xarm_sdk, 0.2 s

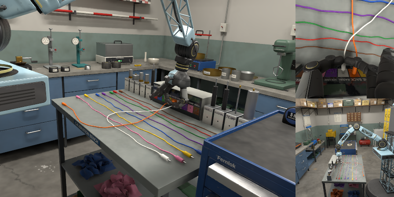R 771 -117 895, -8 13 -99, 11 99 12, 0, tips 0 -14 158, 30 116 165, 0 8 160, -30 118 163. Base. Camera -106 -686 1242, 74 61 -29, 65 -76 6
arm.set_servo_cartesian([770.5, -117.5, 894.9, 173.2, -5.4, 174.2])
arm.set_gripper_position(0)
arm.move_thumb(0.0, -13.9, 158.0)
arm.move_index(30.3, 115.8, 164.5)
arm.move_middle(0.0, 8.3, 160.1)
arm.move_ring(-30.3, 117.9, 162.5)
base.move(0.0, 0.0, 0.0)

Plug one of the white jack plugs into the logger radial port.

arm.set_servo_cartesian([773.8, -117.5, 891.8, 173.2, -5.3, 174.2])
arm.move_thumb(0.0, -12.4, 156.8)
arm.move_index(30.3, 120.2, 160.6)
arm.move_middle(0.0, 5.9, 159.0)
arm.move_ring(-30.3, 118.0, 162.4)
base.move(0.1, 0.0, 0.0)
